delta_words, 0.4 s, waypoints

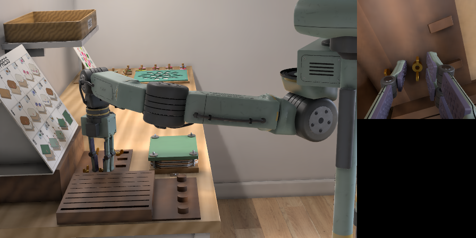R -237 566 1587, 0 100 0, 94 0 -35, 29. Base. Camera 587, -1 27 96, 100 3 0

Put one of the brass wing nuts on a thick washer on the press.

R right 0 tipaway 0 close 29 B500499500
